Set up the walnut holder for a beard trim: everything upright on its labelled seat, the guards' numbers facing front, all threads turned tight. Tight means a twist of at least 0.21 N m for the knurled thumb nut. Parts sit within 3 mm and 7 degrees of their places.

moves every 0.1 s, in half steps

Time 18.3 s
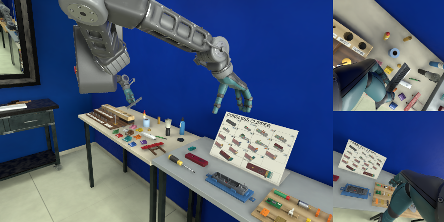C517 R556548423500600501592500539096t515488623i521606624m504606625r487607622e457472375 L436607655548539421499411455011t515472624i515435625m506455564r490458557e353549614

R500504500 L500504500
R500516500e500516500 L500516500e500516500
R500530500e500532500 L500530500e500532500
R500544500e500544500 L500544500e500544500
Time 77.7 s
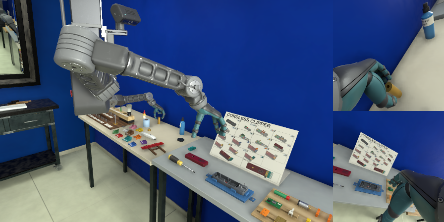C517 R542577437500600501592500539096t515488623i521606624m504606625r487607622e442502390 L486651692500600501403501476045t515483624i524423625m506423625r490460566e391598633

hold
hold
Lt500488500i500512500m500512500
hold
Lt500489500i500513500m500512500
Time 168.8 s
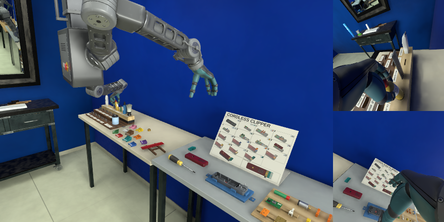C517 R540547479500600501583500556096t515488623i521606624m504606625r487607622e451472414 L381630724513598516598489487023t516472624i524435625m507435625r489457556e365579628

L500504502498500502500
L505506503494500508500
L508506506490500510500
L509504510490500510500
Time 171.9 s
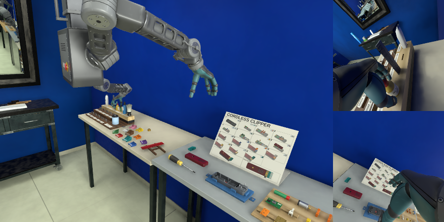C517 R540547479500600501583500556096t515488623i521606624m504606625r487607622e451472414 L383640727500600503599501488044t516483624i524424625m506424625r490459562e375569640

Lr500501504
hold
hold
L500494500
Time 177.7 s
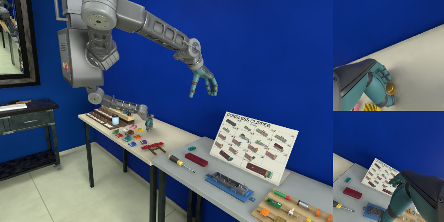C517 R540547479500600501583500556096t515488623i521606624m504606625r487607622e451472414 L468662649501600503472503404041t514481624i524425625m506425625r490460566e374586611

hold
hold
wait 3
Lt500498500i500502500m500502500
Lt500488500i500512500m500511500
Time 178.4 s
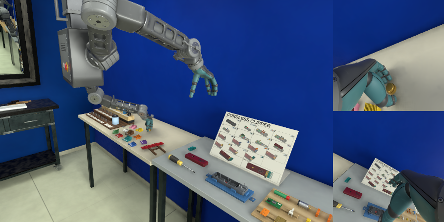C517 R540547479500600501583500556096t515488623i521606624m504606625r487607622e451472414 L468662649501600503472503404040t515481624i524426625m506426625r490460566e373586611

Lm500511500
Lt500493500i500505500m500507500
L500500500t500498499i499501499m500500499r500500499
Lt501494498i499503499m500501499r500500497
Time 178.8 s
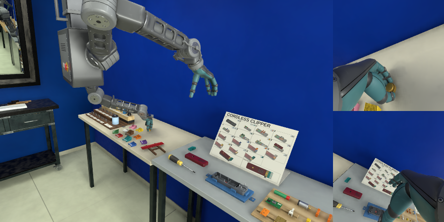C517 R540547479500600501583500556096t515488623i521606624m504606625r487607622e451472414 L468662649500600503472503404022t515472624i524434625m506435625r490460566e373586611

Lt501491498i499505499m500502499
Lt501492498m500503499r500500497
Lt501491498i499507498m500504499r500500497
Lr500500497
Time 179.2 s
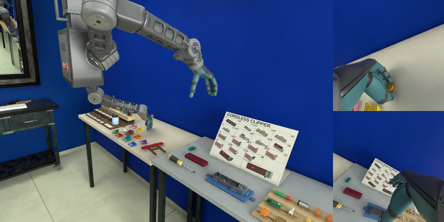C517 R540547479500600501583500556096t515488623i521606624m504606625r487607622e451472414 L468662649501600503472503404020t515471624i523435625m506436624r490460561e373586611

Lm500504499r500500497
L500498500t501491498r500499497
Lr500499497
L500496500
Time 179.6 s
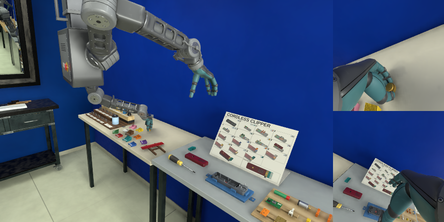C517 R540547479500600501583500556096t515488623i521606624m504606625r487607622e451472414 L468662649501600503472503404020t515471624i523435625m506437624r490459558e373586611

L500494500
L500486500t501490498r500499499
L500478500
L490468502500496500500
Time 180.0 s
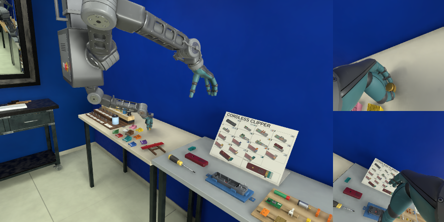C517 R540547479500600501583500556096t515488623i521606624m504606625r487607622e451472414 L468658649501600503472503404020t515471624i523435625m506437624r490458556e372586612

L477464507500492500500t501493498i500505499m500502499r500499499
L454460515500482500500
L433458519500474500500t501492498m500503499
L416456525500468500500t501490498i499506499
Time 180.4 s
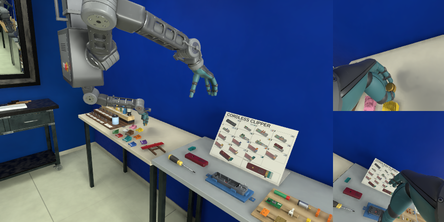C517 R540547479500600501583500556096t515488623i521606624m504606625r487607622e451472414 L457650653501600503486503401020t515471624i524435625m506437624r490457556e364587612

L410456527500466500500
L408458527500464502500t501489497i499507498m500505498e443496501
L406460528500462502500
L404464530500462502500
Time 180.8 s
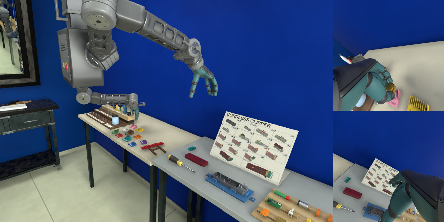C517 R540547479500600501583500556096t515488623i521606624m504606625r487607622e451472414 L437641659500600503512503401019t515471624i524435625m506437624r490457556e352586611

L404468528500462500500
L406472528500464500500
L406474530500464502500
L404476530500462502500
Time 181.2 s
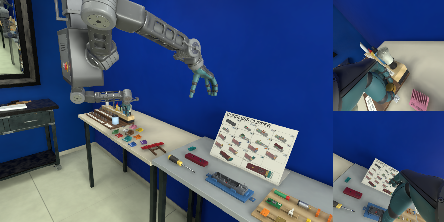C517 R540547479500600501583500556096t515488623i521606624m504606625r487607622e451472414 L420636664500600503535503406019t515471624i524435625m506437624r490457556e341585609

L404480530500462502500e459490491
L404484528500464502500e461490492
L406486530500464502500e465490490
L417496525500468500500
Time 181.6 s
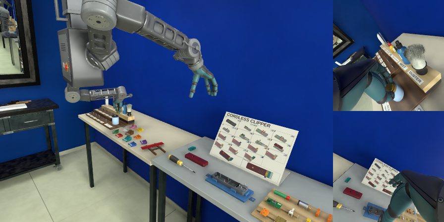C517 R540547479500600501583500556096t515488623i521606624m504606625r487607622e451472414 L397632671499600502561503421019t515471624i524435625m506437624r490457556e333583606

L433506519500474500500
L458514512500482500500
L479516505
L494512501500498502500t502492498i499506499m500503499
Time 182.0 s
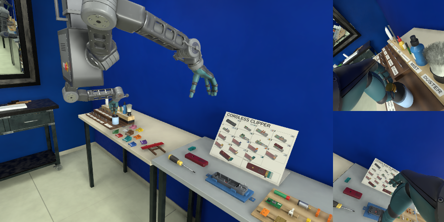C517 R540547479500600501583500556096t515488623i521606624m504606625r487607622e451472414 L389635673499600502569502427019t515471624i524435625m506437624r490457556e330582604

Li499505499
hold
Lt502492498
Lr500500501
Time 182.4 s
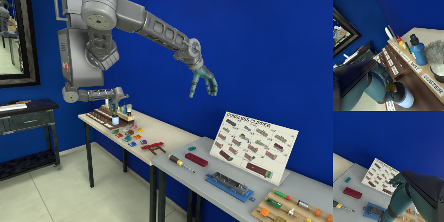C517 R540547479500600501583500556096t515488623i521606624m504606625r487607622e451472414 L389635673498600502569503428020t516471624i524435626m506437624r490457556e331582604

L502502502
L503504503
L505506503
L504506501
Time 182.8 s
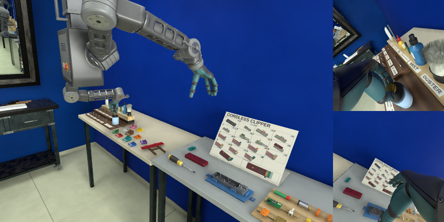C517 R540547479500600501583500556096t515488623i521606624m504606625r487607622e451472414 L390636673498600502569503428020t516471624i524435626m506437624r490457556e331583604

L502508502
L500510502
L500510500
L500510500
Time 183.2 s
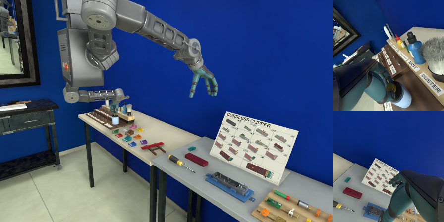C517 R540547479500600501583500556096t515488623i521606624m504606625r487607622e451472414 L390638674498600502569503427020t516471624i524435626m506437624r490457556e332583604

L500508500
L500506500t501491498i499506498
L500506500t501490497
L500500500t502488497i499506498m500504499r500500499
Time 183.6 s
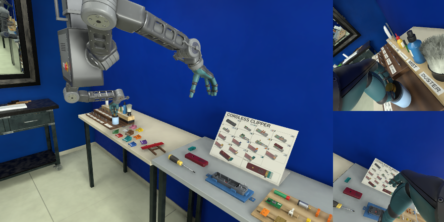C517 R540547479500600501583500556096t515488623i521606624m504606625r487607622e451472414 L390639674498600502569503428020t515471624i524436625m506437624r490457556e332583604

hold
hold
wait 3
L502500502497500497500
L503500503495506495500t502486496i498508498m500505498
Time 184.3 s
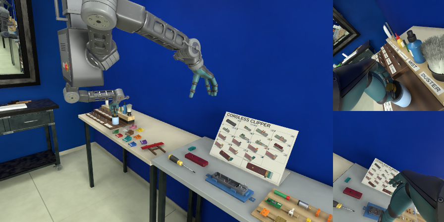C517 R540547479500600501583500556096t515488623i521606624m504606625r487607622e451472414 L390639674499600501569501427019t515471624i524436625m506437624r490457556e332583604

L501500504497542497500t502485496i498509498m500506498
L501500504500582498500
L500502502500604498500e389422536
L500502502498608498500
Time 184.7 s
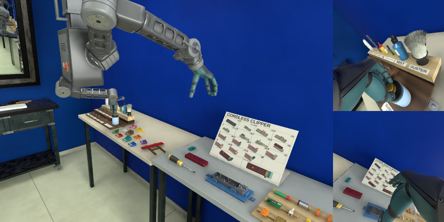C517 R540547479500600501583500556096t515488623i521606624m504606625r487607622e451472414 L390639674500600500519500402019t515472624i523437625m506438624r490457556e317574607

L500502500498608498500e406392565
L500502500500608498500
L500502500500608498500e450368597
L500502500500608498500
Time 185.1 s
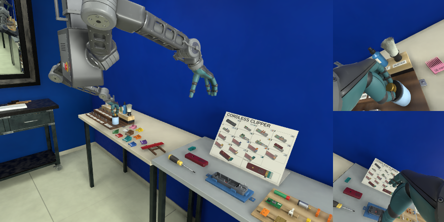C517 R540547479500600501583500556096t515488623i521606624m504606625r487607622e451472414 L391639674500600501446500416019t516472624i523436625m506438624r490457556e302551623

L498502500498604498500
L498500500498596498500
L498500500498574500500
L498500500500546500500
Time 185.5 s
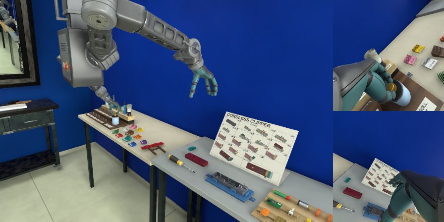C517 R540547479500600501583500556096t515488623i521606624m504606625r487607622e451472414 L391639674500600500408500462019t517471624i524436626m506438624r490457556e309525646

L498502500500528500500
L498502500498524500500t499484495i499509497m499504498
L498500500498524500500
L500500500500522500500
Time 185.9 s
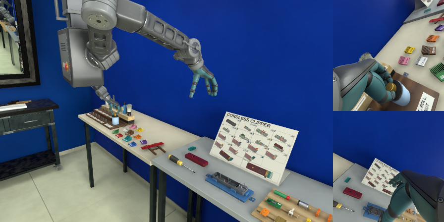C517 R540547479500600501583500556096t515488623i521606624m504606625r487607622e451472414 L391639674501600500402501478019t516470624i524435626m506438624r490457556e316519653

L500500502502522500500
L499498504500522500500
L499498504500522500500e507498505
L499498504500520502500
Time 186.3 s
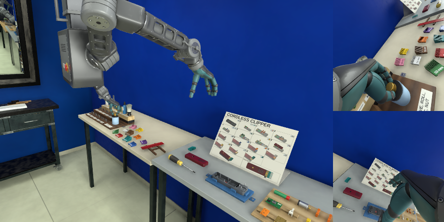C517 R540547479500600501583500556096t515488623i521606624m504606625r487607622e451473414 L391639674501600500400501493019t516470624i524435626m505438624r490457556e320517656

L498494502
L499490504
L498490502500502500500
L500494502t500488497i498512497
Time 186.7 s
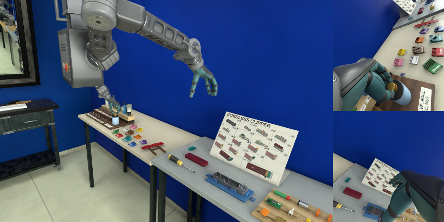C517 R540547479500600501583500556096t515488623i521606624m504606625r487607622e451472414 L391638674500600500400500497016t515467623i524435626m505439624r490457556e321515657

Lt500491498i498510497
Lt500490497i498511497m501504499
L500500500t500492498i499508498m500503499
Lt500498500i500502500m500501500
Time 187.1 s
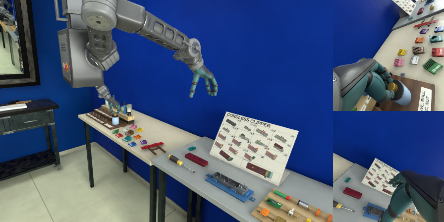C517 R540547479500600501583500556096t515488623i521606624m504606625r487607622e451472414 L391638674501600500400501497016t515468624i524435626m506439624r490457556e321515657

L502502500t500501500i500498500m500498500
L504502499t500503500i500496500m500496500
L505502497t500505500i500494500m500494500
L511504495t500508500i500494500m500492501r500502505
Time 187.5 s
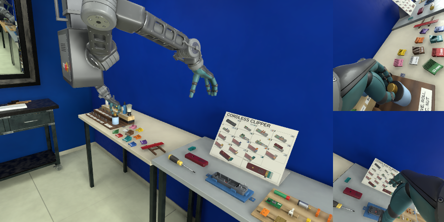C517 R540547479500600501583500556096t515488623i521606624m504606625r487607622e451472414 L391638674500600500400500498026t514474624i524430626m506434624r490457556e320516656

L514506497t501508500r500503506e482532486
L514508497t501506500i499499500m501496501r500502508e484530485
L510508498t501503500
L514502507t501501500r500500504
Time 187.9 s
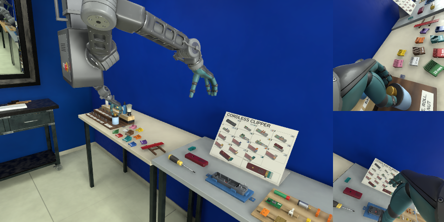C517 R540547479500600501583500556096t515488623i521606624m504606625r487607622e451472414 L394639673500600500400500498040t515484624i523428626m506429625r490460564e317521654

L512500516t501498500m500499500
L514500517t500495500
L522500514t499492500
L526498506t499490499
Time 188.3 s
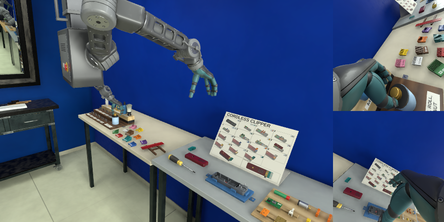C517 R540547479500600501583500556096t515488623i521606624m504606625r487607622e451472414 L396639676500600500400500498045t514488625i523428626m506428625r490460566e318524654

L528498496t500487499
L525500484t503485499
L519500475t506484499
L505502468t510487499
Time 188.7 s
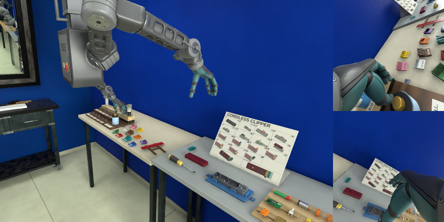C517 R540547479500600501583500556096t515488623i521606624m504606625r487607622e451472414 L401639674500600501400500498029t510472623i523428626m506428625r490460566e319525654

L491504469498498500500t510495499
L483502479t506501500
L479500488t502505501
L477500497t500506501
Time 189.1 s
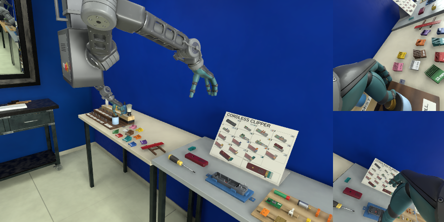C517 R540547479500600501583500556096t515488623i521606624m504606625r487607622e451472414 L398639670500600500400500497026t520469623i523428626m506428625r490460566e319522655

L477502505t498508502
L481500515t497510502
L487500523t494511502
L494500528t492510501
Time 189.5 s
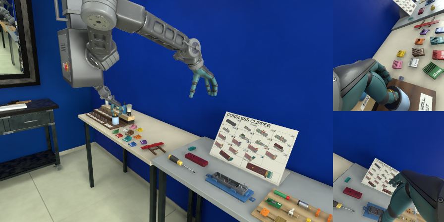C517 R540547479500600501583500556096t515488623i521606624m504606625r487607622e451472414 L394639672500600499400500497036t522479625i523428626m506428625r490460566e318521654

L503500532t490507500
L516498527t490501499
L522498517t492496499
L526498504t495493499
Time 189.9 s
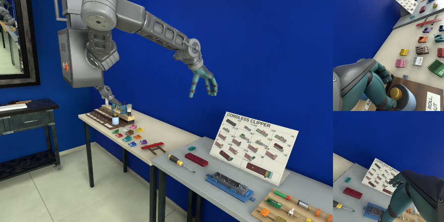C517 R540547479500600501583500556096t515488623i521606624m504606625r487607622e451472414 L397640676500600500400500497044t510487624i523428626m506428625r490460566e318524654

L526498496t499491500
L524498486t502489500
L518498480t506488500
L508498472t510488500
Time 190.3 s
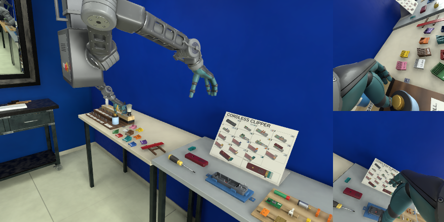C517 R540547479500600501583500556096t515488623i521606624m504606625r487607622e451472414 L401639674500600501400500497035t505478623i523428626m506428625r490460566e319525654

L497502468t512492500
L484506473t513498500
L478506483t511504501
L474502496t506507502
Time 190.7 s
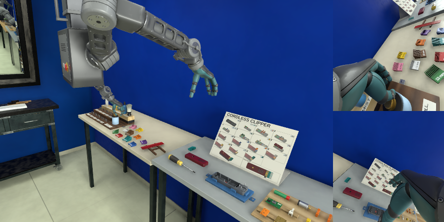C517 R540547479500600501583500556096t515488623i521606624m504606625r487607622e451472414 L398639670500600500400500497026t520469623i523428626m506428625r490460566e319522655

L477500505t501510502
L481500515t497509502
L488500521t495508501
L496500528t493507501
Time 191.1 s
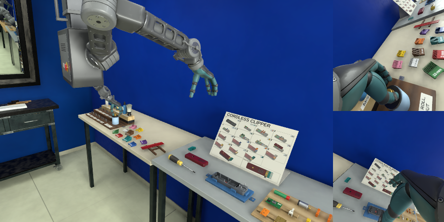C517 R540547479500600501583500556096t515488623i521606624m504606625r487607622e451472414 L394640672500600499400500497036t523479625i523428626m506428625r490460566e318521654

L505498530t491505500
L516498525t490501499
L524498517t491496499
L528498506t494492499
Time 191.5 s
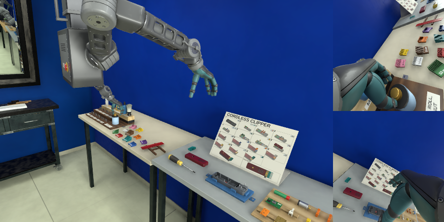C517 R540547479500600501583500556096t515488623i521606624m504606625r487607622e451472414 L397640676500600500400500497045t511488625i523428626m506428625r490460566e318524654

L528496498t498489499
L524498486t502488499
L517498478t506488499
L506502472t509490500
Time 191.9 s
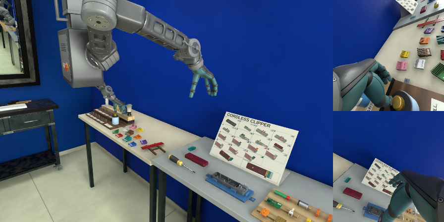C517 R540547479500600501583500556096t515488623i521606624m504606625r487607622e451472414 L401639674500600501400500497032t507475623i523428626m506428625r490460566e320525655

L495504470t510494500
L484506473t511499501
L477504481t509504502
L474502496t505507502
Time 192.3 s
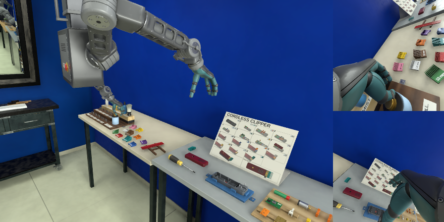C517 R540547479500600501583500556096t515488623i521606624m504606625r487607622e451472414 L398639670500600500400500497024t519467623i523428626m506428625r490460566e319522655

L476502503t502510502
L478504513t498513502
L486502522t495513502
L496500528t492512502
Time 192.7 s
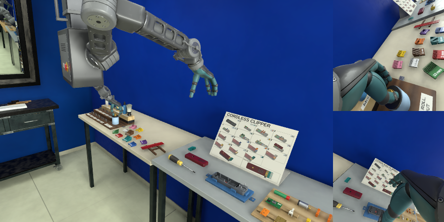C517 R540547479500600501583500556096t515488623i521606624m504606625r487607622e451472414 L394639672500600499400500497036t523480625i523428626m506428625r490460566e318521654

L504500528t491508501
L516500523t490502500
L522498517t492497499
L526498506t494493499
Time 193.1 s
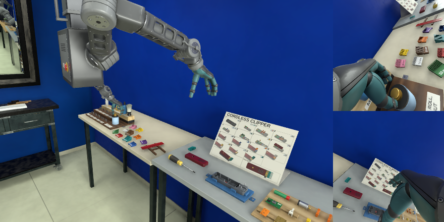C517 R540547479500600501583500556096t515488623i521606624m504606625r487607622e451472414 L397639676500600500400500497046t512489625i523428626m506428625r490460566e318523654

L526498498t497490499
L524498486t501487499
L517498478t505486499
L508500472t508487499
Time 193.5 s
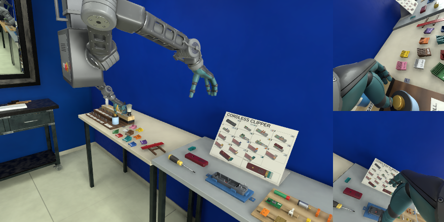C517 R540547479500600501583500556096t515488623i521606624m504606625r487607622e451472414 L400639674500600501400500497036t505479623i523428626m506428625r490460566e320524655

L497504470t511491499
L487506472t514495500
L480506474t516498501
L472506484t514505502
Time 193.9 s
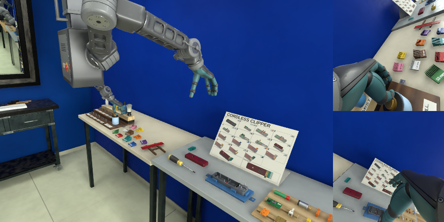C517 R540547479500600501583500556096t515488623i521606624m504606625r487607622e451472414 L398639670500600500400500497024t518467622i523428626m506428625r490460566e319522655

L474502504t506508502
L476500512500500498500t502509502
L477500516501500494500t497510502e491492496
L477500516501500494500t495510502e491496496
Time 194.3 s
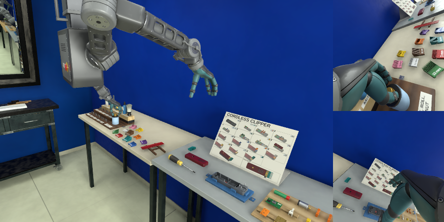C517 R540547479500600501583500556096t515488623i521606624m504606625r487607622e451472414 L393639672503600500400503497035t522478624i523428626m506428625r490460566e318520654

Lt494506501
Lt495501500
L502498502t496498500
hold
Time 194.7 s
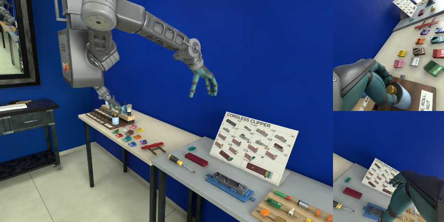C517 R540547479500600501583500556096t515488623i521606624m504606625r487607622e451473414 L392639673504600500400504497036t516480625i523428626m506428625r490460566e317520654

hold
L496502499501500496500t499497499i500503499m500502499
L491502498501500494500t500492498i500505499m500504499r500500499
L489502498t500496500i500502500m500501500r500500499
